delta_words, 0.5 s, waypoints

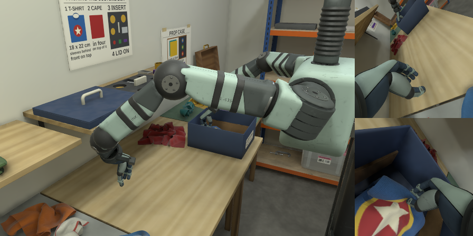R 163 629 1340, 22 97 -13, -85 26 46, 0, tips 13 35 103, 18 47 105, 3 48 105, -10 43 103. L -175 532 747, -2 100 -9, -23 -9 -97, 30, tips 13 -18 104, 17 -61 106, 4 -61 105, -11 -61 103. Base. Camera 693, 0 39 92, 100 0 0

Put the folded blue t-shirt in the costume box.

R left 4 down 12 away 3 tipaway 2 tipleft 3t502517493i499489496m500494497r500500500 L right 0 tipaway 0t500500500i500500500 B499500500
